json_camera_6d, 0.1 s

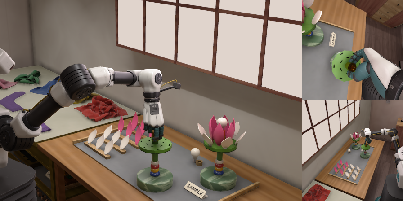R 17 130 1701, -9 73 67, 19 68 -71, 28, tips 15 25 124, 24 68 125, 6 69 125, -10 43 56, -22 42 51. Base. Camera 915, 1 -94 -33
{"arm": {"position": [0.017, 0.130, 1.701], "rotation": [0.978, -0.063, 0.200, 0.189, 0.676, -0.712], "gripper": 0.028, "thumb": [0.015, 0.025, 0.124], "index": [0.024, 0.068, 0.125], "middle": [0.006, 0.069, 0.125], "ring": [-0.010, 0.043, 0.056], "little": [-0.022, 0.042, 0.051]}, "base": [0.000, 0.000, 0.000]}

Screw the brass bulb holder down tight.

{"arm": {"position": [0.016, 0.131, 1.702], "rotation": [0.965, 0.095, -0.244, -0.243, 0.675, -0.697], "gripper": 0.013, "thumb": [0.017, 0.044, 0.119], "index": [0.023, 0.060, 0.123], "middle": [0.006, 0.060, 0.122], "ring": [-0.011, 0.044, 0.055], "little": [-0.021, 0.041, 0.052]}, "base": [0.000, 0.000, 0.000]}
